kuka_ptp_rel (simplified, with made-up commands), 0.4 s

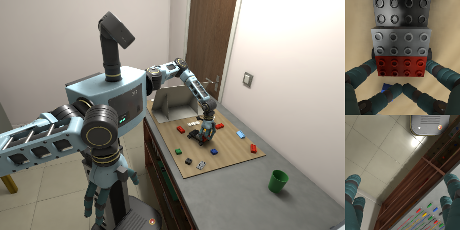R joints 153 79 -127 123 -67 105 133, 350 -320 1253, 0 0 -100, 0 100 0, 112, tips 19 -66 131, 19 66 131, -19 66 131, -19 -66 131. L joints 82 95 -116 111 -102 51 92, 351 444 931, 13 -5 -99, 28 96 -2, 60, tips 18 36 130, 19 -40 131, -19 -7 125, -19 7 125. Torso joints 838. Base. Camera 624 -522 1702, -41 74 -53, 86 51 4

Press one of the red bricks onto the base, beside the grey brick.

L: PTP_REL {A1 1.87, A2 3.80, A3 3.85, A4 0.65, A5 2.51, A6 5.18, A7 -5.10}
L: GRIP(101.5)
L: SET_thumb({thumb_x 0.0, thumb_y 19.5, thumb_z 0.1})
L: SET_index({index_x 0.0, index_y -18.8, index_z -0.9})
L: SET_middle({middle_x 0.0, middle_y -40.6, middle_z 6.5})
L: SET_ring({ring_x 0.0, ring_y 40.6, ring_z 6.5})
